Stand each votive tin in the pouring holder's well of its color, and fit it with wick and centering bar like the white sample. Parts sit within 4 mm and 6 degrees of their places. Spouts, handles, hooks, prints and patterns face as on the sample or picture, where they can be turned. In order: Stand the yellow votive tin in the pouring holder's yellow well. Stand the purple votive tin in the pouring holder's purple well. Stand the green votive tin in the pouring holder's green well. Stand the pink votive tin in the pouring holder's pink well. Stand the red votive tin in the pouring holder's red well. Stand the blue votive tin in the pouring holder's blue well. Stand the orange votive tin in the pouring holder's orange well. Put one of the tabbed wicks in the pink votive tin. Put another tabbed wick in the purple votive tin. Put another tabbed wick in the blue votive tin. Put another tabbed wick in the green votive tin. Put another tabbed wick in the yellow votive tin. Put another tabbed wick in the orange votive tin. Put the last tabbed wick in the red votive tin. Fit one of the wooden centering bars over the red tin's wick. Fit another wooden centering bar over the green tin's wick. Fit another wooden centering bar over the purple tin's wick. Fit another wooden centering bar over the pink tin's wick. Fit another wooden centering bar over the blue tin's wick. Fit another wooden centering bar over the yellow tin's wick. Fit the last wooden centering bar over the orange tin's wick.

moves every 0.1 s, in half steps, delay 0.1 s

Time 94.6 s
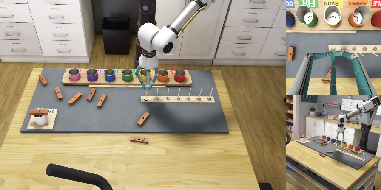C547 R513720466500600500588500452000t500493700i505503700m494503700e577601510

R446430519
R412436531
R385450539
R371466546
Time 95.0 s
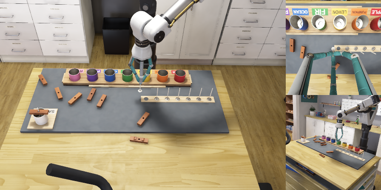C547 R504710469500600500588500452000t500493700i505503700m494503700e574595510

R367476547
R366482549
R364484548500500500500
R364484550
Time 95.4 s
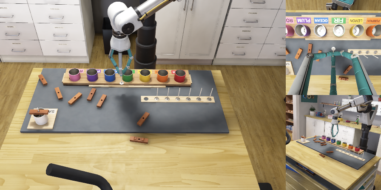C547 R481706477500600500588500452000t500493700i505503700m494503700e561593499

R364484550
R366484551
R366484549
R364484548
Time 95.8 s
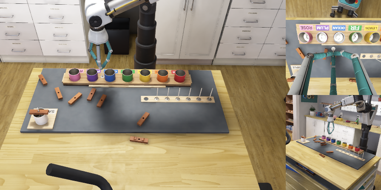C547 R458703485500600500588500452000t500493700i505503700m494503700e543595489

R364486548
R370492548
R379500546
R404510538
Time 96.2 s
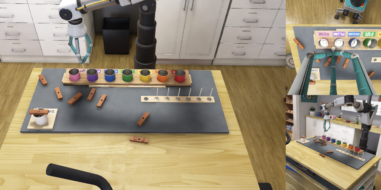C547 R435702492500600500588500452000t500493700i505503700m494503700e522600482

R435518527
R466516514
hold
R497502503
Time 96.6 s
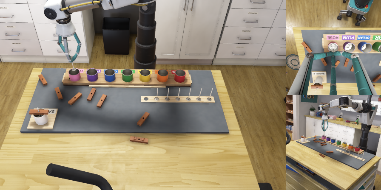C547 R424705496500600500588500452000t500493700i505503700m494503700e508605480

hold
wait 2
R501504502
R501518502
R501532502
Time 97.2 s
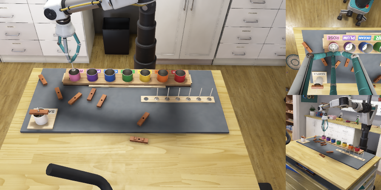C547 R424705496500600500588500452000t500493700i505503700m494503700e508606480

R501544502
R503550503
R501548502
R501542502
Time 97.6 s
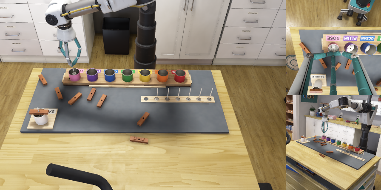C547 R424712496500600500588500452000t500493700i505503700m494503700e506607479

R501530502
R501520502
R501512502
hold
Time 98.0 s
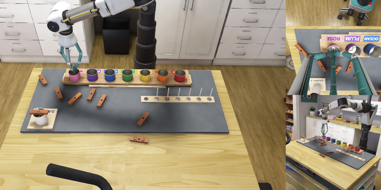C547 R424718496500600500588500452000t500493700i505503700m494503700e504608479

hold
Rt500501499i498499499m501499499
Rt500501500i499500500m501500500
Rt500499500i501500500m499500500
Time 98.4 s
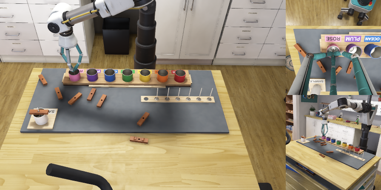C547 R424719496500600500588500452001t500492699i505503700m494503700e503608479

Rt500498500i502501500m499501500
Rt500497500i502501500m498501500
Rt500497500i503502500m497502500
Rt500493500i507504500m493504500
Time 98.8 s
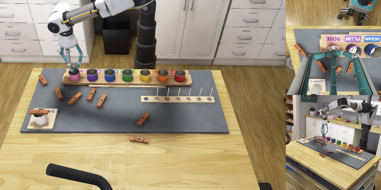C547 R424719496500600500588500452005t500490700i507504700m493504700e503608479

Rt500495500
hold
hold
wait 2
R501490502
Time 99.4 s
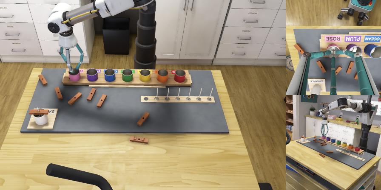C547 R424719496500600500588500452019t500484700i514508700m486508700e503608479

R501472502
R506452501
R515434500
R537430493
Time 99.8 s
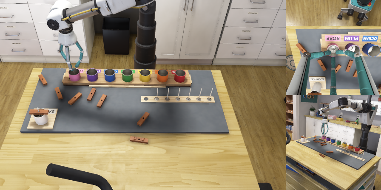C547 R424715496500600500588500452019t500484700i514508700m486508700e505607479

R570438483
R599452473t500501500i499499500m501500500
R619472468
R628488466
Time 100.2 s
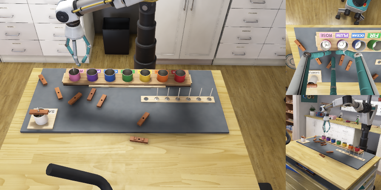C547 R437705492500600500588500452018t500485700i513508700m487508700e518601481

R631500465
R631504465
R629506464
R628506466
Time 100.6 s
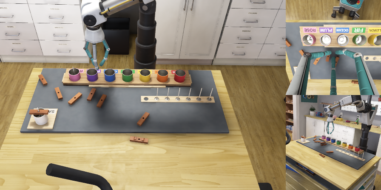C547 R459705486499600500588500452017t500485700i513507700m487508700e538595487

R629506464
R628504466
R628504466
R626506466
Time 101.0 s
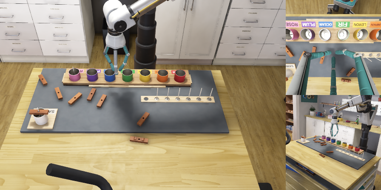C547 R481706479499600500588500452017t500485700i513507700m487508700e557592497

R627506464
R627506464
R628508466
R624510467
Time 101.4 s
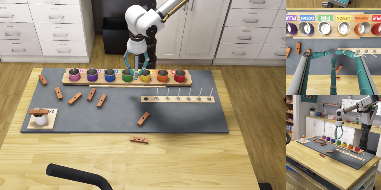C547 R503707473499600500588501452017t500485700i513507700m487508700e573593509

R615516469
R598522473
R568528482
R540526489
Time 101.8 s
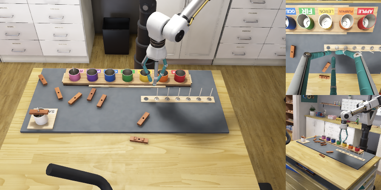C547 R523711467499600500588501452017t500485700i513507700m487508700e583596520

R517516496
hold
hold
hold
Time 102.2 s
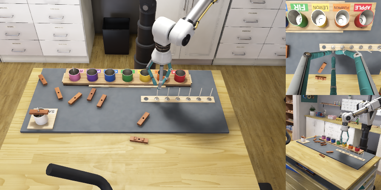C547 R527714466500600500588500452017t500485700i513507700m487508700e585599521

R497498503
R497512503
R497528503
R497540503
R499542504t500502500i498499500m502498500
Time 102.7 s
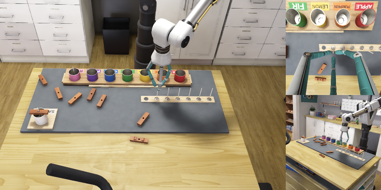C547 R526717466500600500588500452017t500485700i513507700m487508700e585600520

R499532504t500506500i495497500m505497500
R500516502m505497500
Rt500506500i495497500m506497500
Rt500506500i495497500m505497500
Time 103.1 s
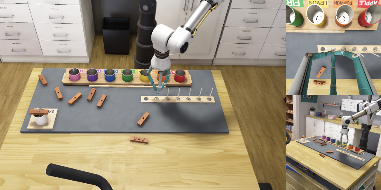C547 R527722466500600500588500452005t500491700i508505700m492505700e585604519

Rt500506500i495497500m505497500
Rt500502499i497498498m504498498
hold
hold
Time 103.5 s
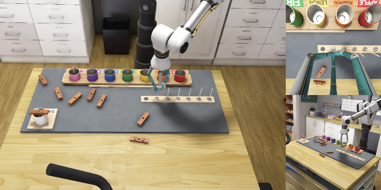C547 R526722466500600500588500452000t500494700i506503700m495503700e585604519

R499496504
R499492504
R497476503
R495458503
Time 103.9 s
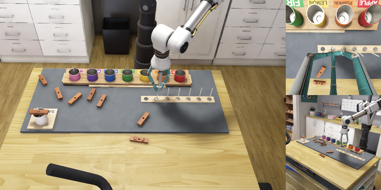C547 R526722466500600500588500452000t500494700i507503699m495503700e585604519

R481440510
R460430519
R429432530
R402444537
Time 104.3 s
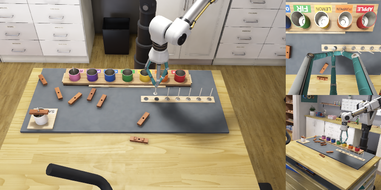C547 R522712468500600500588500452000t500494700i507503699m495503700e585599520

R385462545
R376474549
R374480551
R374484551
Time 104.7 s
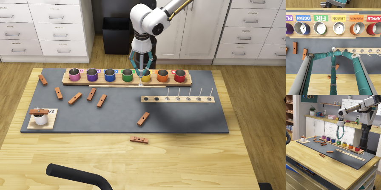C547 R503706475500600500588500452000t500494700i507503699m495503700e577594513

R376486551
R376486551
R376484551
R374484551
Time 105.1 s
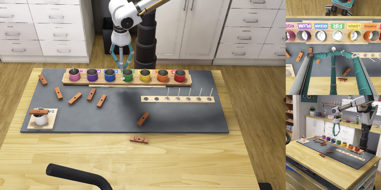C547 R482704483500600500588500452000t500494700i507503699m495503700e564593501

R373486553
R376488551
R381494548
R392502545
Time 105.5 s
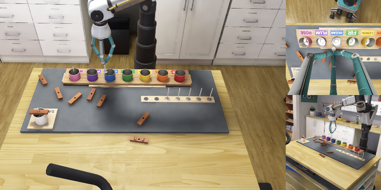C547 R461702491500600500588500452000t500494700i507503699m495503700e546595490

R417512537
R444518527
R469516515
hold
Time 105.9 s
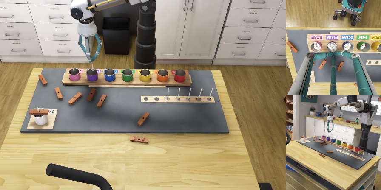C547 R447704496500600500588500452000t500494700i507503699m495503700e530599484

hold
R499498504500500500500
hold
hold
R500504502
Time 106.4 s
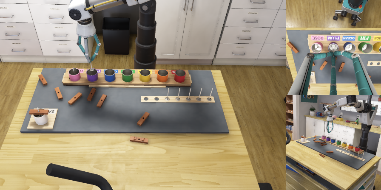C547 R446705497500600500588500452000t500494700i507503699m495503700e528600483

R500518502
R500534502
R498546501
R497550503
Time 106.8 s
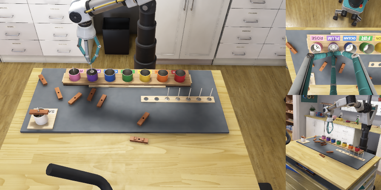C547 R446709497500600500588500452000t500494700i507503699m495503700e527600483

R499548504
R499540504
R501530504
R499520504
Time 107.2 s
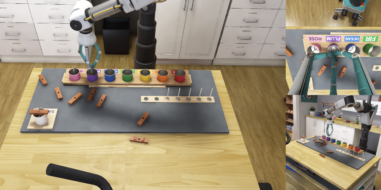C547 R446717497500600500588500452000t500494700i507503699m495503700e523602481

R501512502
R500506502
hold
Ri498499499m502499499
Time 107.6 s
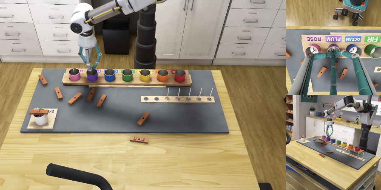C547 R446719497500600500588500452000t500494700i507503699m495503700e522603481

Rt500501500i499500500m501500500
Rt500499500i501500500m499500500
Rt500498500i501501500m499501500
Rt500497500i502501500m498501500
Rt500497500i503502500m497501500
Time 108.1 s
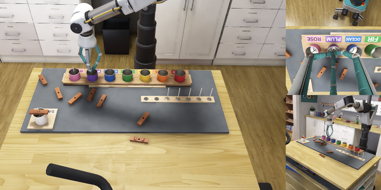C547 R446719497500600500588500452003t500492700i508504699m494504700e522603481

Rt500493500i506504500m493504500
hold
Rt500496500
hold
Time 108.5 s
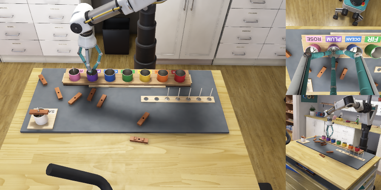C547 R446719497500600500588500452017t500485700i514508700m487508700e522603481

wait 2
R500490502
R500472502
R508454500
R526444496
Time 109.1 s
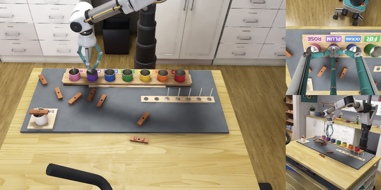C547 R445717497500600500588500452019t500484700i514508700m486508700e523603481

R552448488
R582460475
R609474468t500501500i499499500m501499500
R623486463
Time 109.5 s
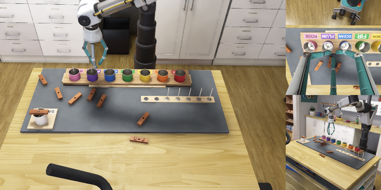C547 R455709494500600500588500452019t500484700i514508700m486508700e533598484

R627492462
R628496460
R627498462
R627500462
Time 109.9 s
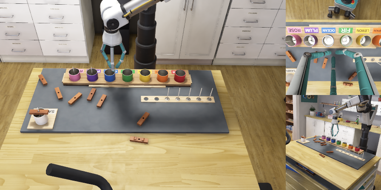C547 R477708486500600500588500452016t500485700i513507699m487507700e554593494

R627500462
R628500460
R627500462
R625500461
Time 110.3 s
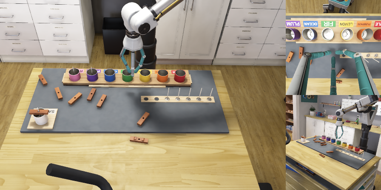C547 R499708479500600500588500452016t500485700i513507699m487507700e571592508

R627500462
R628500460
R623504463
R616510465
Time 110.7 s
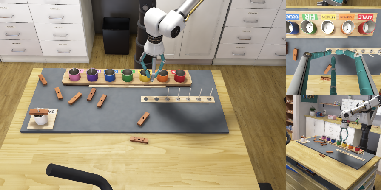C547 R522709472500600500588500452016t500485700i513507699m487507700e583594521

R598518471
R571524481
R540522489
R517514496
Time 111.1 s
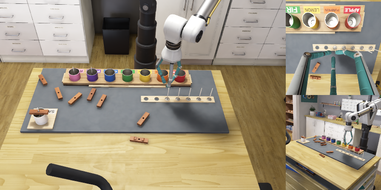C547 R538712467500600500588501452016t500485700i513507699m487507700e590599529

hold
R500500502500500500500
hold
hold
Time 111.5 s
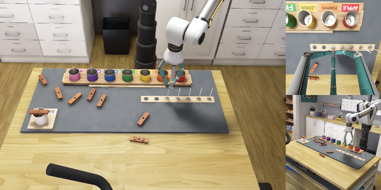C547 R539714467500600500588500452016t500485700i513507699m487507700e591600529

hold
R498510501
R498528501
R498540501
R498544501t500502500i498499500m502499500
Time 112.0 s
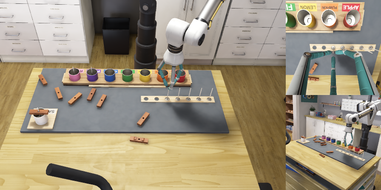C547 R539716467500600500588500452016t500485700i513507699m487507700e591602528

R498532501t500506500i496498500m505497500
R497516503i496498500m505497500
Rt500506500i496498500m505497500
Rt500506500i496498500m505497500
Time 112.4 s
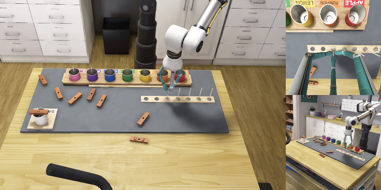C547 R539722466500600500588500452007t500491700i510505699m492505700e590606527

Rt500506500i496498500m505497500
Rt500501499i499499499m502499499
Rt500502498i497498498m503498498
hold
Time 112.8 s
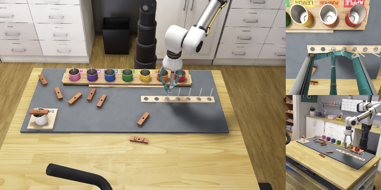C547 R539722466500600500588500452000t500495700i508505700m495503700e590606527

R500496502
R500492502t500502500
R499476504
R497456505
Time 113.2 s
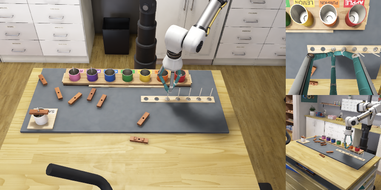C547 R539722466500600500588500452000t500495699i507504699m495502700e590606527

R481436512
R458422518
R426428533
R401440543
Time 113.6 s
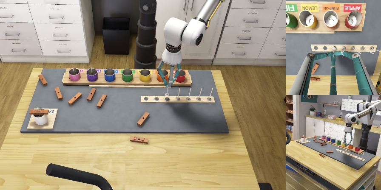C547 R536713468500600500588500452000t500495700i507504699m495502700e590600528

R384458551
R377472556
R374480557
R372484559
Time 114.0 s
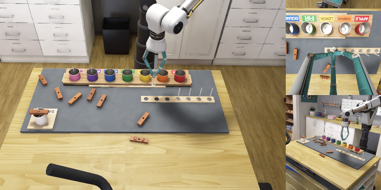C547 R518705475500600500588500452000t500495700i507504699m495502700e585594523

R372484559
R372486559
R372486557
R374488557
